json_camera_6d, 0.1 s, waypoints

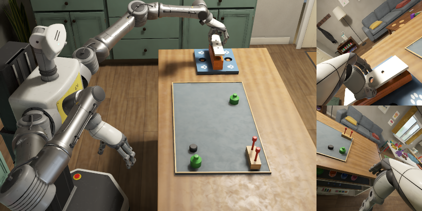R -144 172 1146, 2 77 63, 91 25 -33, 104, tips 9 -10 133, 25 112 135, 7 113 135, -11 113 131. L 334 -353 1874, 3 78 63, -100 3 1, 47, tips 13 -18 134, 26 -81 136, 7 -81 135, -11 -47 60. Base. Camera 1052, -2 -77 -63
{"right": {"position": [-0.144, 0.172, 1.146], "rotation": [0.409, -0.583, 0.702, 0.912, 0.247, -0.327], "gripper": 0.104, "thumb": [0.009, -0.010, 0.133], "index": [0.025, 0.112, 0.135], "middle": [0.007, 0.113, 0.135], "ring": [-0.011, 0.113, 0.131]}, "left": {"position": [0.334, -0.353, 1.874], "rotation": [0.014, 0.628, -0.778, -0.999, 0.034, 0.009], "gripper": 0.047, "thumb": [0.013, -0.018, 0.134], "index": [0.026, -0.081, 0.136], "middle": [0.007, -0.081, 0.135], "ring": [-0.011, -0.047, 0.060]}, "base": [0.000, 0.000, 0.000]}

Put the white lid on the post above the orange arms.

{"right": {"position": [-0.144, 0.173, 1.145], "rotation": [0.401, -0.584, 0.706, 0.916, 0.240, -0.322], "gripper": 0.104, "thumb": [0.009, -0.010, 0.133], "index": [0.025, 0.112, 0.135], "middle": [0.007, 0.113, 0.135], "ring": [-0.011, 0.113, 0.131]}, "left": {"position": [0.335, -0.341, 1.884], "rotation": [0.009, 0.630, -0.776, -0.999, 0.035, 0.017], "gripper": 0.032, "thumb": [0.014, -0.039, 0.130], "index": [0.025, -0.071, 0.133], "middle": [0.007, -0.070, 0.132], "ring": [-0.011, -0.046, 0.061]}, "base": [0.000, 0.000, 0.001]}
